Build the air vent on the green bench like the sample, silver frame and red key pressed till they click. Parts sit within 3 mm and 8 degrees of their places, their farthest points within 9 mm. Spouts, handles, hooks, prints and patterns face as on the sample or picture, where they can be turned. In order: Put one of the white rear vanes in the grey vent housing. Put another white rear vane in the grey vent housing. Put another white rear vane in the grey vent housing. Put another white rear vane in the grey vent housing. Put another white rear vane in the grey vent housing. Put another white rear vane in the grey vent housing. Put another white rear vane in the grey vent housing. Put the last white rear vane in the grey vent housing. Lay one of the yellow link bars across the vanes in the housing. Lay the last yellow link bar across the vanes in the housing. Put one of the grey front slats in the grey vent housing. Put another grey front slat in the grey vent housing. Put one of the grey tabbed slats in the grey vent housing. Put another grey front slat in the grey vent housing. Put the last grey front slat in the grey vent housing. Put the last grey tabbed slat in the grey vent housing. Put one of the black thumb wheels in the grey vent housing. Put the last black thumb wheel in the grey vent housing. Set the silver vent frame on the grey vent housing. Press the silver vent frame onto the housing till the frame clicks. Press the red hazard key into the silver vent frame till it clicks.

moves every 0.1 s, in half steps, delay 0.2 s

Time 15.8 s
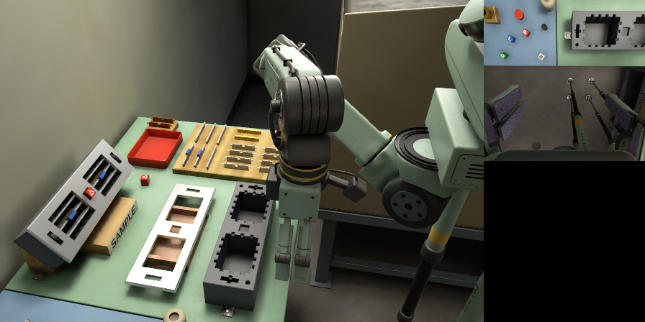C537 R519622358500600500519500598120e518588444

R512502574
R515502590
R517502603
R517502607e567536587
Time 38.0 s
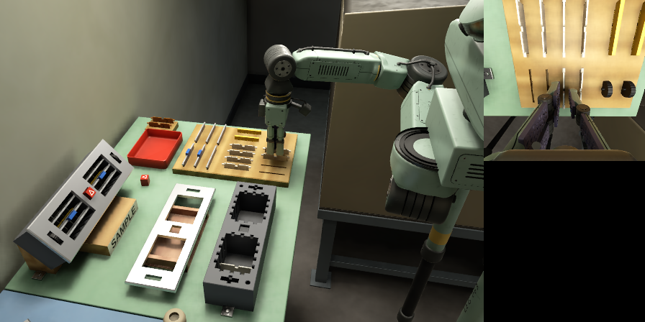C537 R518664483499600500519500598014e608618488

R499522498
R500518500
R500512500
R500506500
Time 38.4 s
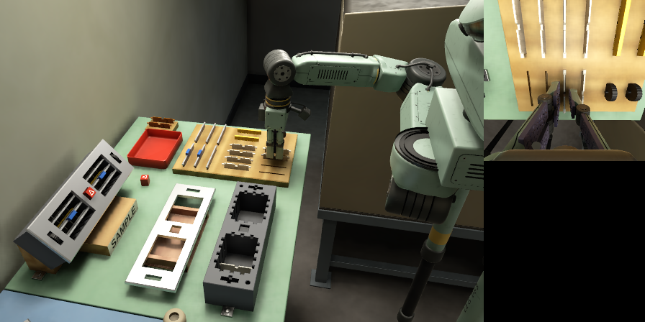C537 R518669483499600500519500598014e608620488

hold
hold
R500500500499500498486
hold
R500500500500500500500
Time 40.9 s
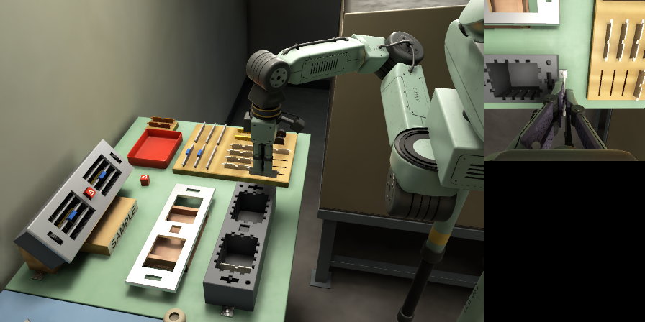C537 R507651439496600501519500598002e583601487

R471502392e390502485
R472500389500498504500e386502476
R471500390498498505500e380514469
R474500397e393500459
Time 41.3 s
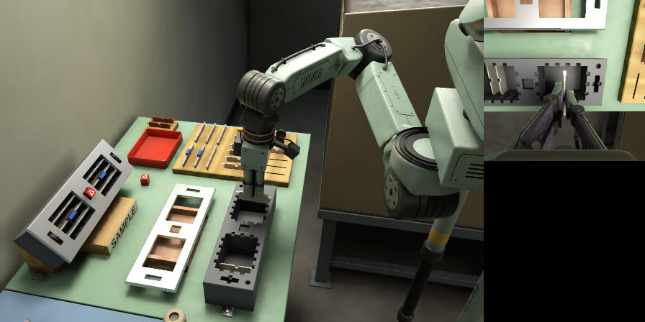C537 R502652417494600502519499598002e560601483

R475504403e406492453
R482506427e424502459
R488510452e444520476
R493510477e468520489
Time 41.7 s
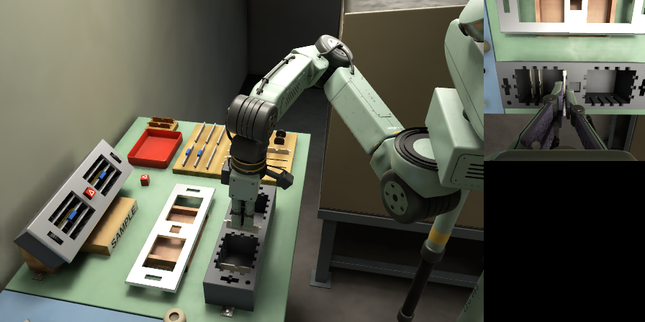C537 R496652395492600502519500598002e539601474

Re488512497
hold
R500500500
hold
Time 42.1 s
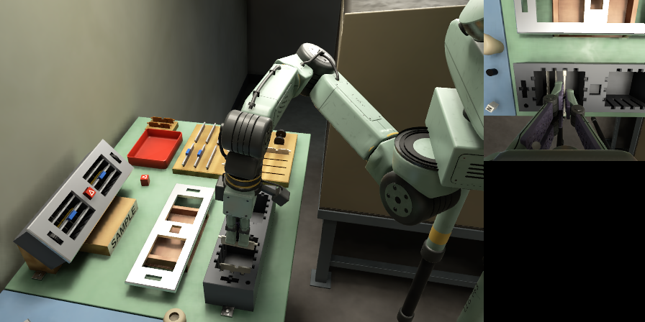C537 R495653391492600501519500598002e535603473

R500504500
R501510502501502502500
R501516502
R500522500
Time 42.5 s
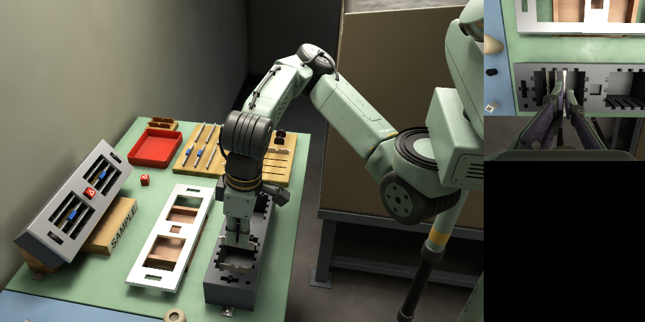C537 R495655391491600502519500598002e535604473

R500524500
R502520499
R502520499499500498500
R500520500499500494500
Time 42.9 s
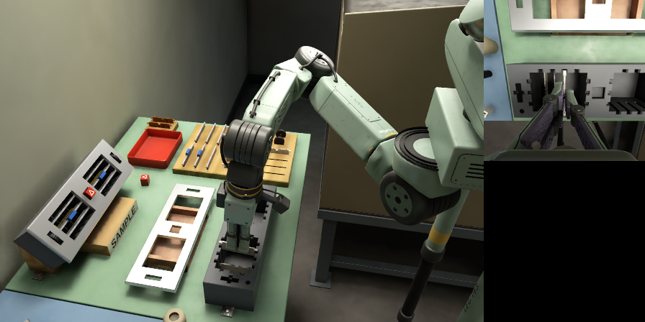C537 R495659391491600502519500598002e535605473

R498526501497500490500
R498530501498500487500
R498530501497500490500
R500524500
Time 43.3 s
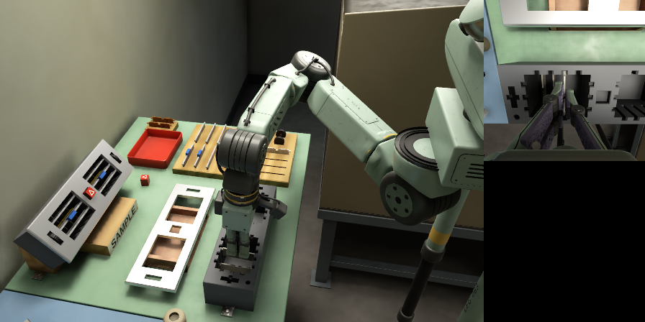C537 R495665391498600500519500598002e533609473

R500516500499500498500
R500508500
R500504500
R500502500
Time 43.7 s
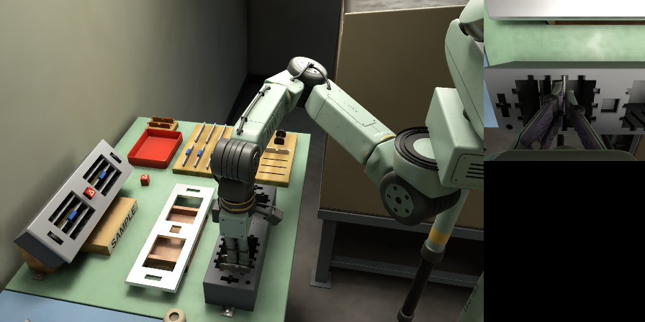C537 R495668391500600500519500598002e532612474

hold
hold
R500500500500500500510
R500500500500500500503
R500494500
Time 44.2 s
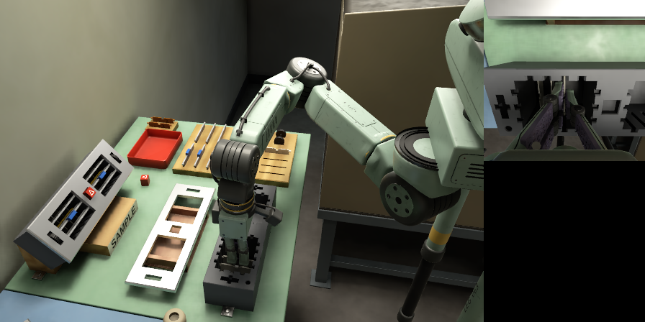C537 R495668391500600500519500598005e532612474

R500482500e505482497
R500466500e507476496
R500448500
R503446510
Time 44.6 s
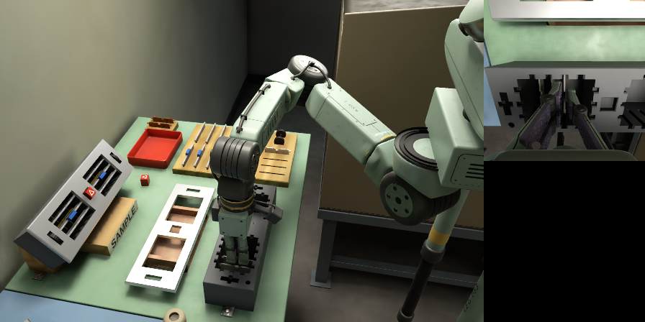C537 R495663391500600500519500598008e533609473

R505458524
R511476550500500500506
R520488577
R524496595
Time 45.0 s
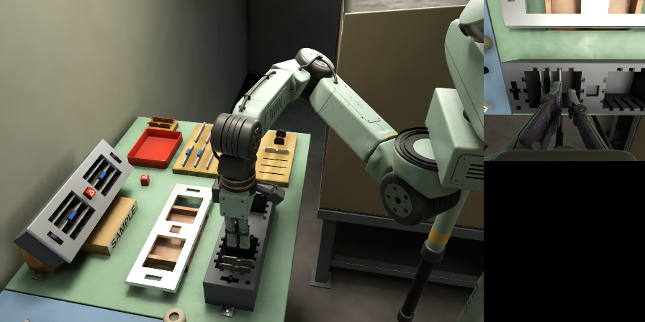C537 R496656396499600500519500598009e538607476

R525498601e591526549
R525500606e607506541
R528500607e613494531
R528500607e610500524
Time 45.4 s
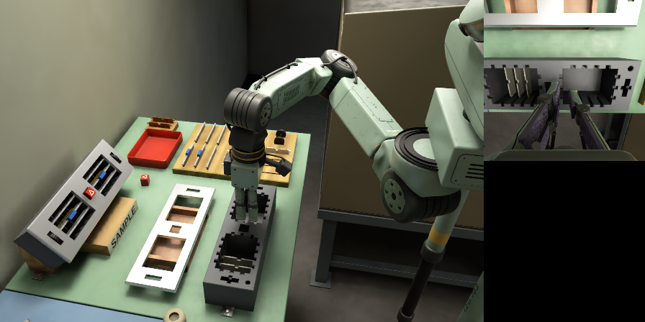C537 R501655417499600499519501598014e557612486

R526500603e605492513
R526502608e602496508
R526500603e589504503
R527500605e587494495
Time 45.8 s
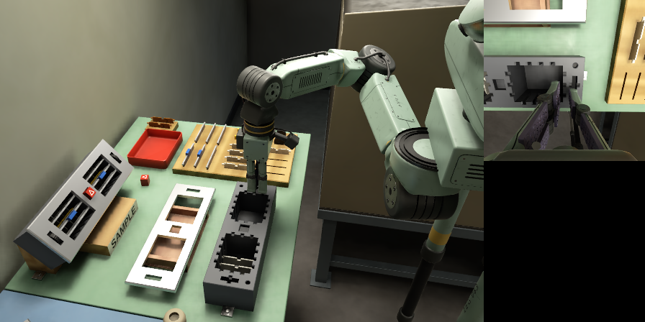C537 R508655442499600499519501598014e580611490

R526500603e579494493
R527498605e566508494
R526500603e559498489
R524504604e555484484
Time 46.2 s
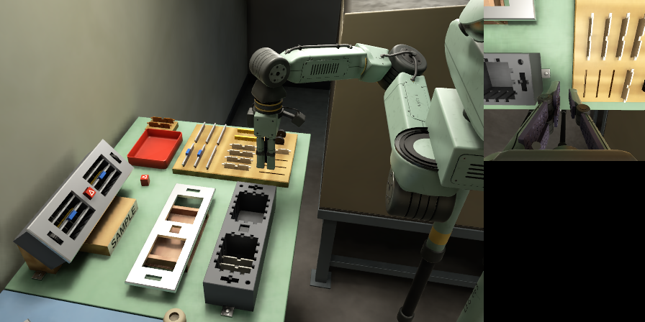C537 R513655464499600499519501598014e597612489

R524506604e548494488
R524516595e533514495
R520534582e522526500
R513540554
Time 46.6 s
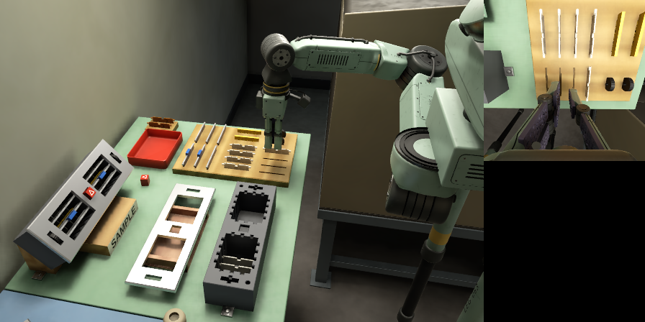C537 R519658485500600499519501598014e607612487

R507538528
R502524508
hold
hold
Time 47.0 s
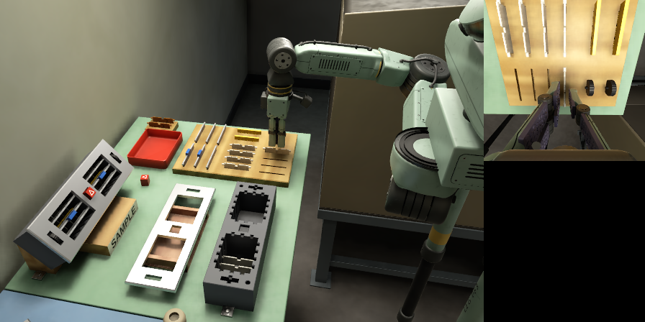C537 R520664490500600499519501598014e609617487

hold
hold
R500510500
R500518500
R499522498
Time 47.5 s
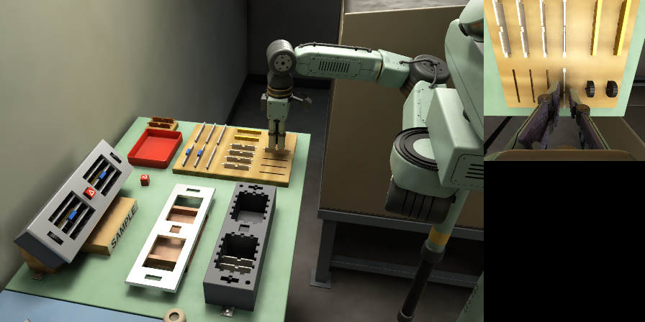C537 R520664490500600500519500598014e609617488

R500518500
R500512500
R500506500
hold
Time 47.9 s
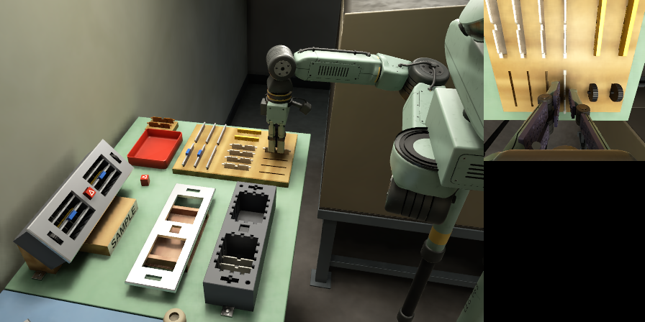C537 R520668490500600500519500598014e610620488

hold
R500500500500500500486
hold
hold
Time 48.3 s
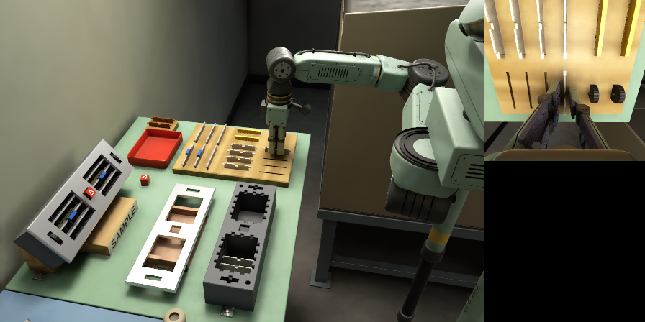C537 R520669490500600500519500598014e610620488

hold
hold
hold
hold
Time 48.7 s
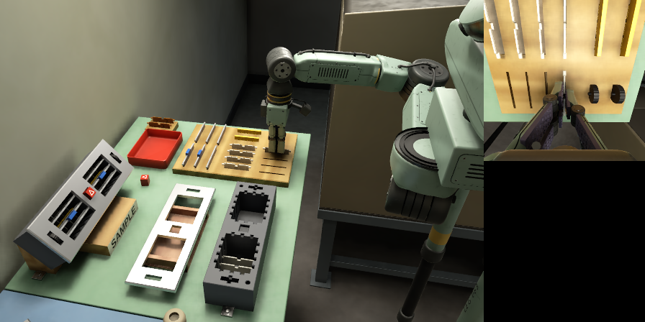C537 R520669490500600500519500598003e610620488

hold
R500498500
R500486500
R499470498
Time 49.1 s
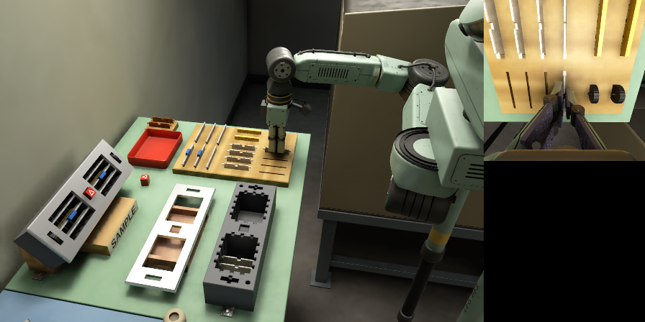C537 R520669490500600500519500598002e610620488

R497446490e493466495
R493430477e490456494
R485434447e482456495
R480448418502500499500e474460497
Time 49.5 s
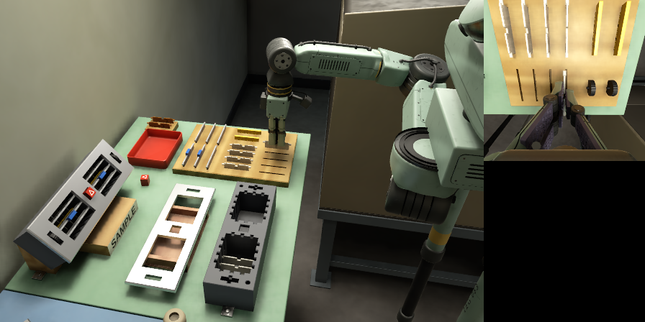C537 R519659488499600500519500598002e608614487

R475472399503500501500e468468498
R472490393502500504500e464474500
R471498392502500504500e458474501
R472500389502500504500e448470499
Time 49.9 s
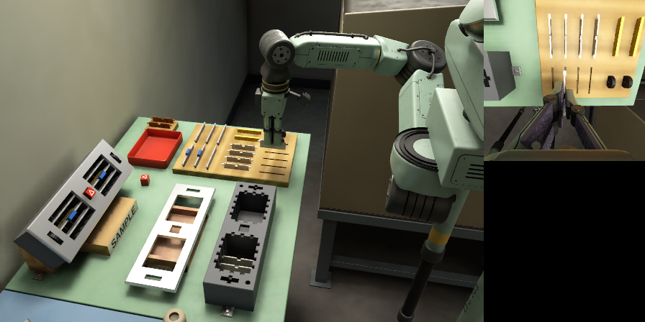C537 R514651469499600502520498598002e602606486

R471500387502500504500e438468497
R471502387502500504500e423486502
R472502389502500504500e411498504
R471502387502500504500e403492497
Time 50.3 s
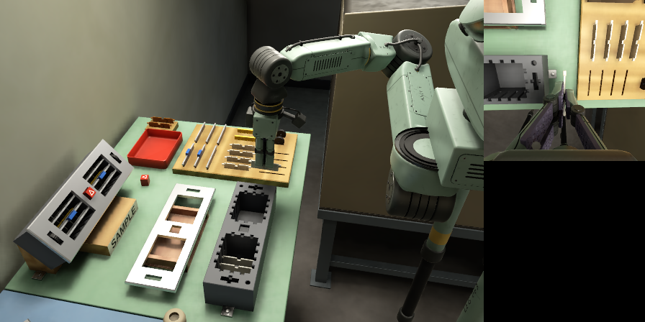C537 R508651442496600505520496598002e589600486

R471500392502500504500e393498490
R471500392e387498482
R471500390502500504500e376504474
R471500392e382492460
